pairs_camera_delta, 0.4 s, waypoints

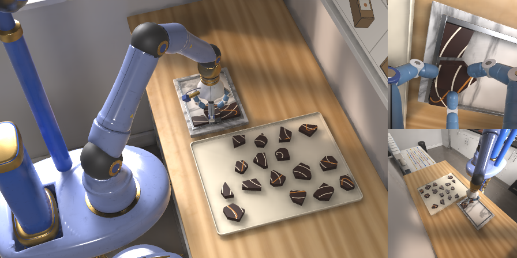R 60 -60 2044, 6 64 77, 0 -77 64, 46, tips 0 -30 133, 28 16 134, -26 15 133. Base. Camera 2428, -8 -63 -77

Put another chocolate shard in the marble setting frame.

position x=+2 y=+11 z=+12 rotation rx=+0.1 ry=-0.4 rz=+0.0 grip=-14 thumb thumb_x=+0 thumb_y=+5 thumb_z=-2 index index_x=-9 index_y=-6 index_z=-4 middle middle_x=+9 middle_y=-4 middle_z=-4 | base forward=+0 left=+0 turn_left=+0.0
